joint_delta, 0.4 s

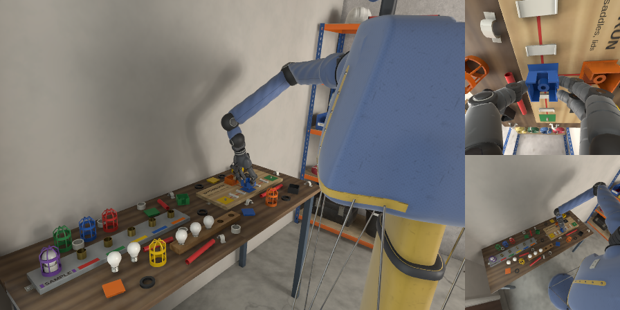R joints 83 66 -119 109 -78 -18 170, 491 -580 73, -21 -28 -94, 82 -57 -2, 52, tips 0 -37 175, 15 36 178, -15 40 178. Torso joints 911. Base. Camera 239 964 744, 21 -92 -32, -97 -23 5

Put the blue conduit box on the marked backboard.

R492497499499509490499485t500533488i500474493m500469491 B500500500
